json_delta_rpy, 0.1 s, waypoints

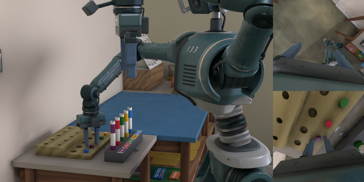R 437 -313 34, 0 0 -100, -92 -39 0, 33. L 358 402 436, 0 0 -100, 0 -100 0, 110. Base. Camera 451 1312 563, -12 -97 -19, -99 12 -1

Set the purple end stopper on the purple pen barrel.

{"right": {"position": {"x": 0.4, "y": 0.2, "z": -6.6}, "rotation": {"roll": -0.1, "pitch": 0.0, "yaw": 0.0}, "grip": 0.00}, "left": {"position": {"x": 0.1, "y": -0.1, "z": -0.4}}, "base": {"forward": 0.3, "left": 0.4, "turn_left": 0.0}}
